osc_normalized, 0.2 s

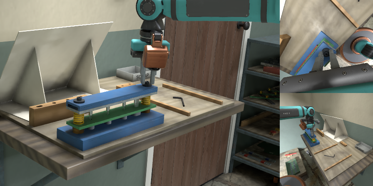R 426 350 146, 0 0 -100, -23 -97 0, 19. Base. Camera -734 896 493, 87 -39 -29, -39 -92 7

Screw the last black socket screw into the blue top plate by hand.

[0.002, 0.002, -0.001, 0.000, 0.000, 0.013, 0.66, 0.000, 0.000, 0.000]
